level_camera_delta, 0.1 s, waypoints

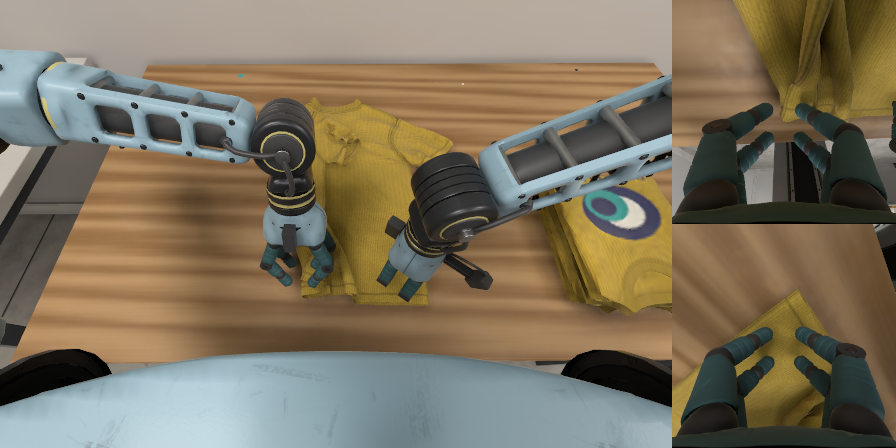R 114 464 157, 1 100 0, -61 0 -79, 23, tips 18 -19 131, 19 20 131, -19 20 131, -19 -19 131. L -55 444 153, 0 93 -36, 100 -2 -5, 22, tips 18 19 131, 19 -19 131, -19 -19 131, -19 19 131. Base. Head 0 62. Camera 494, 0 88 47, 100 0 0

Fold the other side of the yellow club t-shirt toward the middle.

R500500500500500500499t500500500i500500500m500500500r500500500 L498500500500500495500t500500500i500500500m500500500r500500500 B500500500 E500499
